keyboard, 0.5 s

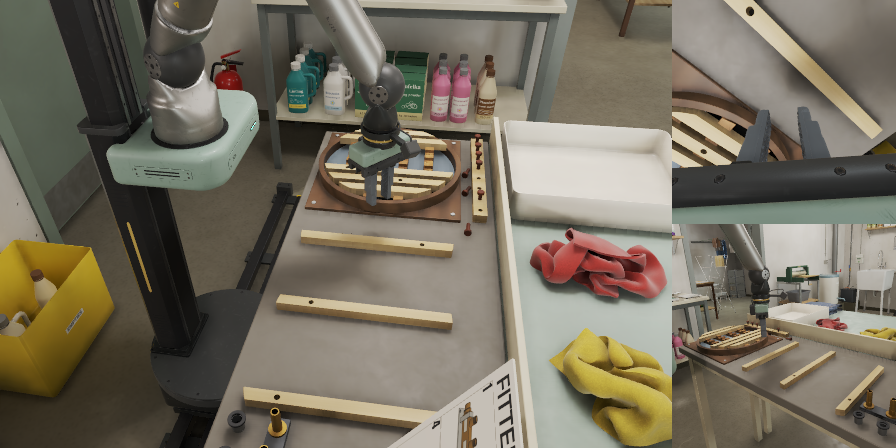R 69 609 855, 0 100 0, -80 0 -60, 26. Base. Camera 703, -1 62 78, 100 2 0

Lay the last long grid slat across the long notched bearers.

> a19 s97 e36
